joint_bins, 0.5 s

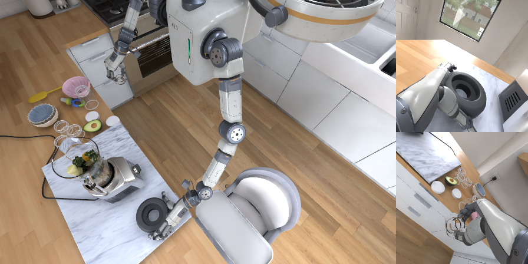R joints 97 111 -140 133 -165 37 -129, 284 -339 1061, 3 -15 -99, 100 10 1, 29, tips 15 23 124, 24 68 125, 7 66 125, -10 43 55, -22 42 51. L joints 13 34 -21 41 -10 29 114, 521 335 968, 60 -66 -45, -77 -63 -10, 96, tips 15 36 106, 21 -130 107, 4 -131 108, -13 -131 104, -31 -125 83. Torso joints 813. Camera 478 535 1825, -34 -38 -86, -77 64 1

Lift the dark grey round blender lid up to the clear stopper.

128 128 128 128 128 128 128 37 128 128 128 128 128 128 128 128 128 128 128 128 128 128 128 131 125 130 121 129 135 125 255 128 128 128 128 128 128 128 128 128 128 128 128 128 128 128 128
